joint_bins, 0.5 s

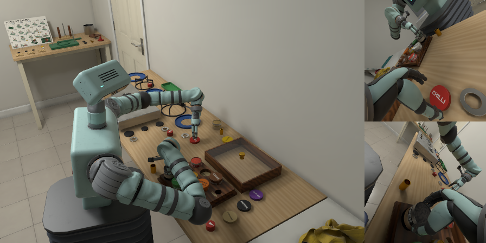R joints 62 27 -64 127 75 -89 53, 299 71 77, 1 -1 -100, 25 97 -1, 45, tips 13 10 105, 20 68 105, 5 67 105. L joints 52 61 -37 66 146 -114 -58, 499 354 52, 0 0 -100, 26 97 0, 70, tips 12 2 105, 20 -80 106, 6 -80 105. Torso joints 254. Base. Camera 117 -1016 969, 19 84 -51, 97 -25 -4

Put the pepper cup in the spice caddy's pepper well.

120 126 127 126 122 128 122 96 128 128 128 128 128 128 128 128 128 128 128 128 128 128 128 128 221 128 128 128 128 128 128 128 128 128 128 128 128 128
